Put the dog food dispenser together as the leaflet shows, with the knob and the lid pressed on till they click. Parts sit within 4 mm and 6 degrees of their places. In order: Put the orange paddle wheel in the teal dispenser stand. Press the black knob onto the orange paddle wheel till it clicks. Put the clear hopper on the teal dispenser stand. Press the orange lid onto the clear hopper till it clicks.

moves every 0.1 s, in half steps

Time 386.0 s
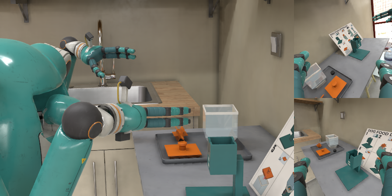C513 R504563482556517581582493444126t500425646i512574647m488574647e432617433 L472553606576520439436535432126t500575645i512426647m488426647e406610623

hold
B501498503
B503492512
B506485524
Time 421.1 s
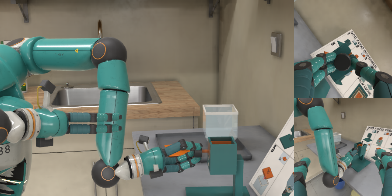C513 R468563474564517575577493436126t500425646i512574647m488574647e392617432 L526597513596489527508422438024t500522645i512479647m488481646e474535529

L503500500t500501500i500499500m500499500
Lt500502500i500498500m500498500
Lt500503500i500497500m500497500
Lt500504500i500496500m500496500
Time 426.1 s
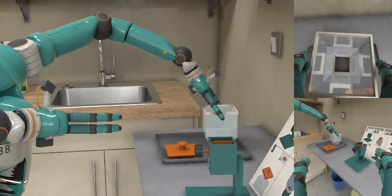C513 R468563474564517575577493436126t500425646i512574647m488574647e392617432 L560599619554584496494499400126t500575645i512426647m488426646e458523629

hold
Lt500495500i500504500m500505500
Lt500494500i500505500
Lt500495500i500505500m500505500
Lt500496500i500504500m500505500
Lt500497500i500504500m500505500
Lt500497500i500504500m500505500
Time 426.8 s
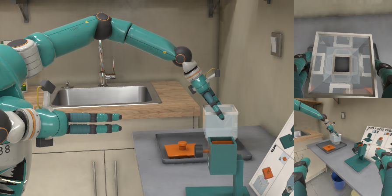C513 R468563474564517575577493436126t500425646i512574647m488574647e392617432 L560599619554584496494499400114t500566645i512434647m488436647e458523629

Lt500497500i500504500m500504500
Lt500497500i500504500m500504500
Lt500497500i500504500m500504500
Lt500501500i500499500m500499500
Lt500492502i500506501m500506501
Lt500481503i500514502m500515502
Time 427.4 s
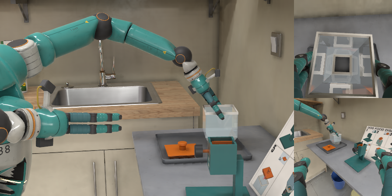C513 R468563474564517575577493436126t500425646i512574647m488574647e392617432 L560599619554584496494499400108t500563646i512438647m488439647e458523629

Lt500473502i500521502m500521502
L500498500m500521502
L500494500t500474501i500522501m500522501
L500484500m500523501
L500472500
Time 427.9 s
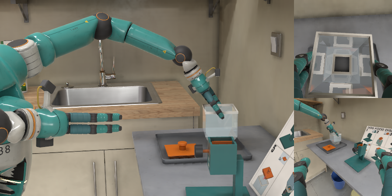C513 R468563474564517575577493436126t500425646i512574647m488574647e392617432 L560598620554584496494500400105t500561646i512439647m488440647e457523630

L499460498
L499452498
L500452500
L500460500
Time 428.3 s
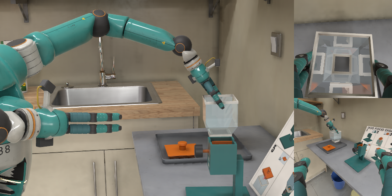C513 R468563474564517575577493436126t500425646i512574647m488574647e392617432 L560588620555584496494500400105t500561646i512439647m488440647e455520631

L502476499
hold
hold
hold
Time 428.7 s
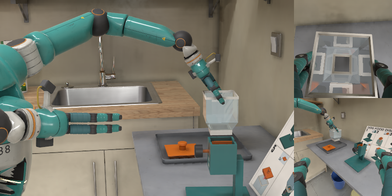C513 R468563474564517575577493436126t500425646i512574647m488574647e392617432 L560585619554584496494500400105t500561646i512439647m488440647e455520631

L496476485
L495450469e493478498
L495424454e492468493
L493414443
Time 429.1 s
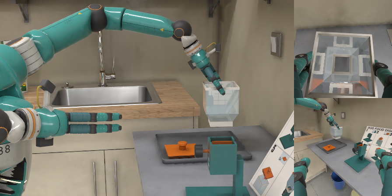C513 R468563474564517575577493436126t500425646i512574647m488574647e392617432 L559573612555584497494500400105t500561646i512439647m488440647e454516630

L492418429500498503500
L491428417
L490442406
L488454400
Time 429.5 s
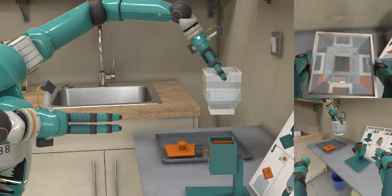C513 R468563474564517575577493436126t500425646i512574647m488574647e392617432 L556559594554584498495500400105t500561646i512439647m488440647e455510627

L486462394499498498500
L485468392e520472463
L485472392e521466455
L485476392
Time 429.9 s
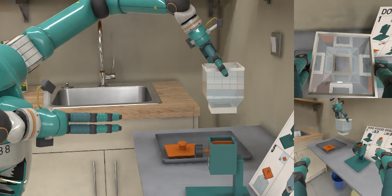C513 R468563474564517575577493436126t500425646i512574647m488574647e392617432 L553552571555584498496500400105t500561646i512439647m488440647e459504619

L485482392
L485482389498500501500
L483484390
L483486390e523474431
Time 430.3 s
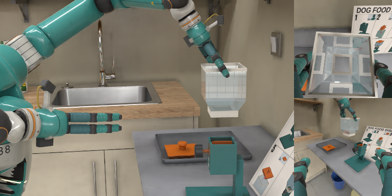C513 R468563474564517575577493436126t500425646i512574647m488574647e392617432 L549549548554584498496500400105t500561646i512439647m488440647e464499606

L483488390500500500500
L483492390500498500500
L482498392
L484510398
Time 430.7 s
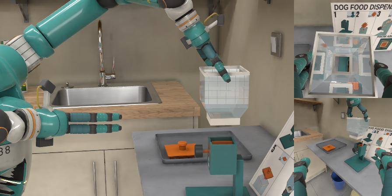C513 R468563474564517575577493436126t500425646i512574647m488574647e392617432 L544548524554584499498500400105t500561646i512439647m488440647e469495589

L486518414
L488520434
L494512465
L497504490
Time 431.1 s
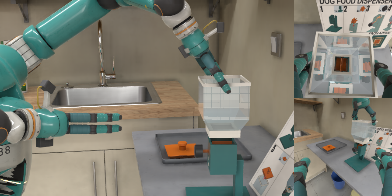C513 R468563474564517575577493436126t500425646i512574647m488574647e392617432 L542552513554584499498501400105t500561646i512439647m488440647e472496578

Le496494495
hold
hold
L500510503502502499500
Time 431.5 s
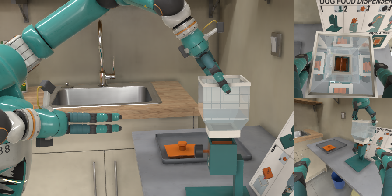C513 R468563474564517575577493436126t500425646i512574647m488574647e392617432 L542552513554584499497500400105t500561646i512439647m488440647e471495578

L498516504
L500516503500502500500
L498516501
L500514500
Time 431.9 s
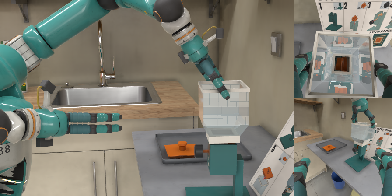C513 R468563474564517575577493436126t500425646i512574647m488574647e392617432 L542556513554584498496501400105t500561646i512439647m488440647e472496579

L500512500
L500512500
L498514501
L498514501
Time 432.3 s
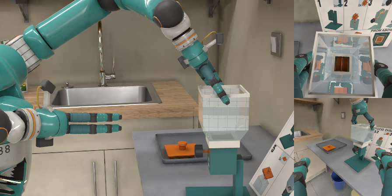C513 R468563474564517575577493436126t500425646i512574647m488574647e392617432 L542559514555584498496501400105t500561646i512439647m488440647e472497579

L500512500
L500508500
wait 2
L500502500
Lt500481502i500517502m500517502
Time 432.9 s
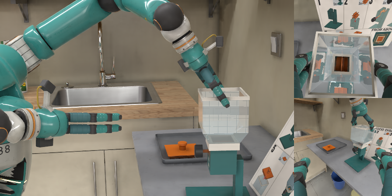C513 R468563474564517575577493436126t500425646i512574647m488574647e392617432 L542561513555584498496501400105t500561646i512439647m488440647e473498579

Lt500494501i500506501m500506501
Lt500501500i500499500m500499500
Lt500502500i500498500m500498500
Lt500502500i500497500m500497500
Lt500503500i500496500m500496500
Lt500508500i500492500m500491500
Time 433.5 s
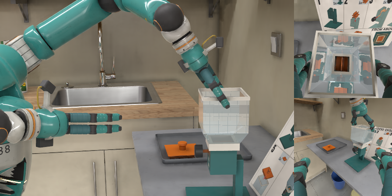C513 R468563474564517575577493436126t500425646i512574647m488574647e392617432 L542561513554584498496501400115t500567646i512434647m488434647e473498579

L501500502t500508500
Lt500505500
L500500500
hold
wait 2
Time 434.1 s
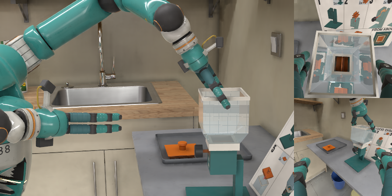C513 R468563474564517575577493436126t500425646i512574647m488574647e392617432 L542561514554584498496501400126t500573645i512428647m488428647e473498579

L494484499
L490468500
L483452500
L478440501
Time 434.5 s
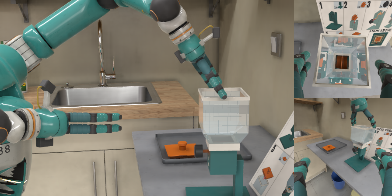C513 R468563474564517575577493436126t500425646i512574647m488574647e392617432 L540553514555584498496501400126t500573646i512428647m488428647e471496580

L473420510502502499500
L469414525502504499500t500495500i500504500m500504500
L470430557500504497500t500488500i500512500m500512500e464472559
L476462585500504500500t500488500i500512500m500512500e464486582
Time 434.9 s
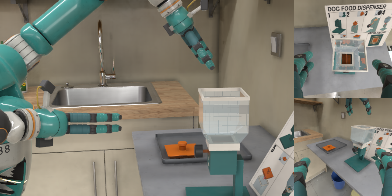C513 R468563474564517575577493436126t500425646i512574647m488574647e392617432 L534537522556583498494502400112t500565646i512436647m488436647e465489588

L481496602500504500500t500491500i500511500m500511500
L483524605500504500500t500494500i500511500m500511500
L483532602502504499500t500495500i500511500m500511500
L482540600502504499500t500495500i500511500m500511500
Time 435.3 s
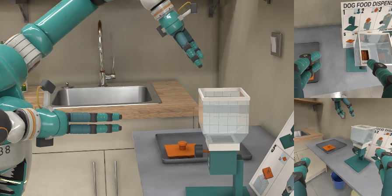C513 R468563474564517575577493436126t500425646i512574647m488574647e392617432 L530542545557582496490502401090t500556646i512450647m488449647e458494609

L482544600500504500500t500493500i500511500m500511500
L484548599501504502500t500492500i500511500m500511500
L485550598501504502500t500491500i500511500m500511500e453548575
L484552596501504502500t500491500i500511500m500512500e450550570
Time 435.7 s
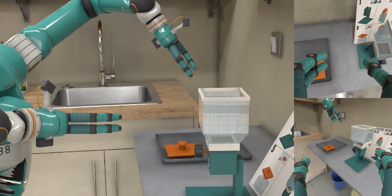C513 R468563474564517575577493436126t500425646i512574647m488574647e392617432 L527552566556582494487502401068t500547646i512462647m488462647e449504628

L484554592500504500500t500491500i500505500m500505500e448552564
L485562591501504502500t500492500i500505500m500505500
L487568587501504502500t500489500
L488576581500504503500t500498499i500504499m500505499
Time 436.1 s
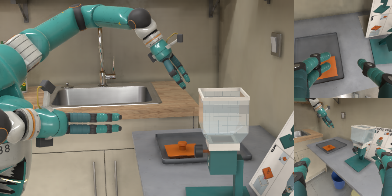C513 R468563474564517575577493436126t500425646i512574647m488574647e392617432 L525566585555583493484502401051t500536646i512468647m488468647e438515640

L490580574498504501500t500491498i500510498m500510498
L490586567500504500500t500497499i500502499m500502499
L491592554501506502500t500490498i500505499m500504499
L493598545t500500501i500495501m500495501
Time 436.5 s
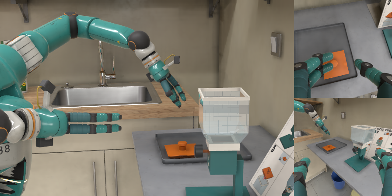C513 R468563474564517575577493436126t500425646i512574647m488574647e392617432 L523585598554584490480501402038t500529644i512474646m488474646e430522645

L497602540501504502500i500496501
L498600534501506502500
L497584527500506503500
L498564521
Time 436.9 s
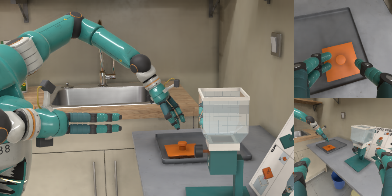C513 R468563474564517575577493436126t500425646i512574647m488574647e392617432 L523605605552585488476501403045t500532646i512470647m488469647e432522645

L498534511
L498512504
hold
hold
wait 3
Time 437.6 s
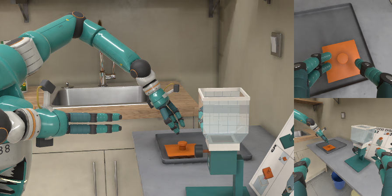C513 R468563474564517575577493436126t500425646i512574647m488574647e392617432 L523608606552585488476500403045t500532646i512469647m488469647e433522644

L500500497
hold
hold
hold
R498492501499500498500 L504512502
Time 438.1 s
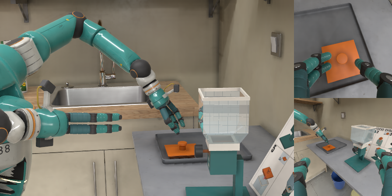C513 R468563474564517575577493436126t500425646i512574647m488574647e392617432 L523608606552584488476500403045t500532646i512469647m488469647e434522644

L508528504
L510538503
L508540501
L508538501e528510491
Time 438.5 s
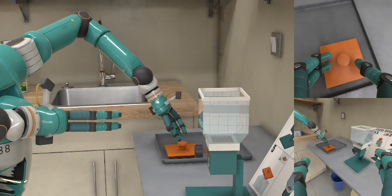C513 R468562474564517575577492436126t500425646i512574647m488574647e392616432 L524614606552585488476500403045t500532646i512469647m488469647e439522641

L507534500e522514493
L504530499
L506518498
L503510500
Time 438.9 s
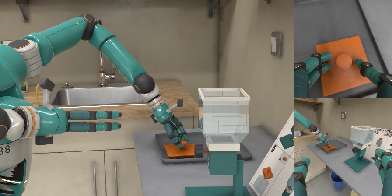C513 R468562474564517575577492436126t500425646i512574647m488574647e393617431 L526622605552585487476500403045t500532646i512469647m488469647e444524640

hold
hold
Lt500495500i500504500m500504500
Li500505500m500505500
Lt500495500i500505500m500505500
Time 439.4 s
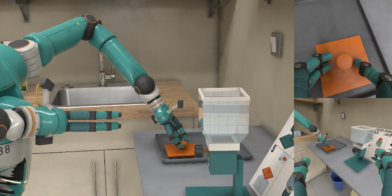C513 R468562474564517575577492436126t500425646i512574647m488574647e393617431 L526622606552585487476500403039t500529646i512472647m488472647e444524640

Lt500495500i500505500m500505500
Lt500495500i500505500m500505500
Lt500495500i500505500m500505500
Lt500494500i500505500m500505500
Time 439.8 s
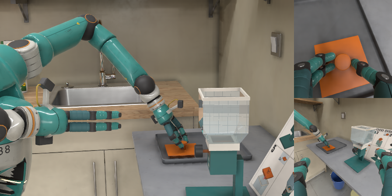C513 R468562474564517575577492436126t500425646i512574647m488574647e393617431 L526622606552585487476500403028t500523646i512478647m488478647e444524640

Lt500494500i500505500m500505500
Lt500500499i500500499m500505500
Lt500498499i500501500m500501500
Lt500493498i500505499m500503499
Lt500488497i500508498m500505498
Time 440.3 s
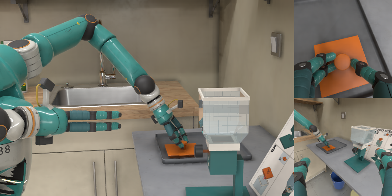C513 R468562474564517575577492436126t500425646i512574647m488574647e393617431 L526622606552584487476500403025t500521646i512479647m488481647e444524640

Lt500490497
L500498500
L500496500m500506498
L500486500
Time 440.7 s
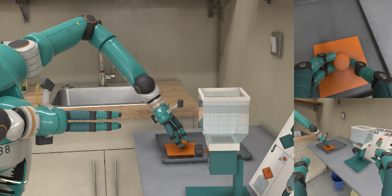C513 R468562474564517575577492436126t500425646i512574647m488574647e393617431 L526621606552585487476500403023t500520646i512479647m488481647e444524640

L500474500
L500460500
L500452500t500491497i500509498m500506498
L500452500t500490496i500509497m500507497
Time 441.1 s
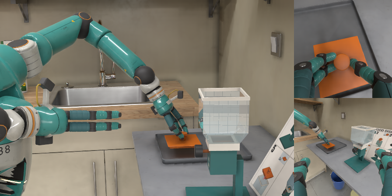C513 R468562474564517575577492436126t500425646i512574647m488574647e393617431 L526613606552585487476500403023t500520646i512479647m488481646e439523642

L499460498t500489496i500510497m500508497
L499476498
L500492500m500507498
hold
hold
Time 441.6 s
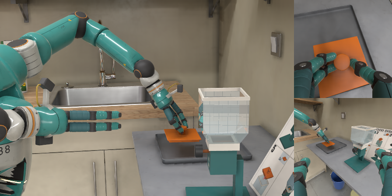C513 R468562474564517575577492436126t500425646i512574647m488574647e393617431 L526608606552585487476500403022t500520646i512479647m488482646e436522643

hold
hold
L501502502
L500504503
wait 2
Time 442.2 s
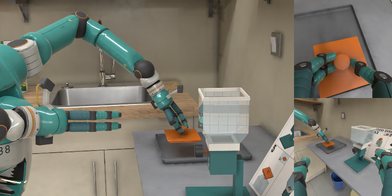C513 R468562474564517575577492436126t500425646i512574647m488574647e393617431 L526609606552585487476500403022t500520646i512479647m488482646e436522643

hold
L502474493
L502446486
L501422477500502500500
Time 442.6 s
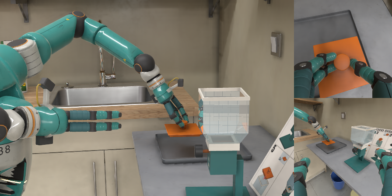C513 R468562474564517575577492436126t500425646i512574647m488574647e393617431 L526601604552585487476500403022t500520646i512479647m488482646e435522644

L501410474
L503402470497502500500
L503402468
L504404462499502498500
